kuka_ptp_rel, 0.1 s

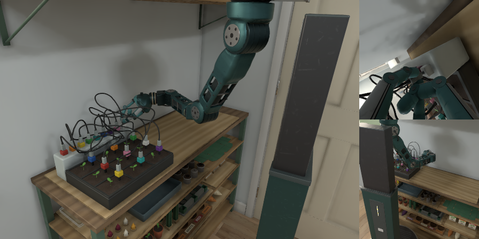R joints 31 23 69 85 -64 131, 602 -58 995, 42 71 -56, -82 2 -58, 16, tips 0 -9 153, -19 -11 99, -16 9 151. Torso joints 774. Base. Camera -101 779 1476, 41 -82 -41, -89 -46 3

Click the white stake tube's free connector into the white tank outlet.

GRIP(17.7)
SET_thumb({thumb_x 0.0, thumb_y -25.3, thumb_z 9.6})
SET_middle({middle_x -21.9, middle_y 11.9, middle_z 9.3})
